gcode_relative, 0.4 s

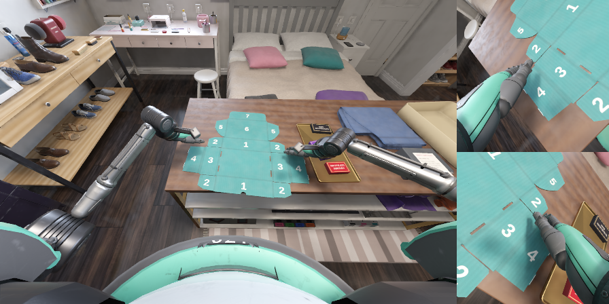R 390 -283 843, -29 -3 -96, 95 9 -29, 29, tips 54 104 75, 27 143 97, 5 154 102, -18 145 98, -40 123 85. L 423 169 886, -28 10 -96, -91 30 30, 28, tips 55 -104 74, 26 -141 100, 4 -153 102, -18 -145 98, -40 -123 85. Base. Head 0 52. Camera 74 7 1379, 60 -1 -80, 0 -100 1

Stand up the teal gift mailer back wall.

T1 G91 G1 X0.0 Y0.0 Z0.0 A0.0 B0.0 C0.0 S29.5
T1 M100 (thumb) 2.1 -0.3 0.0
T2 G91 G1 X9.0 Y-7.2 Z-40.2 A0.1 B0.0 C-0.3 S28.3
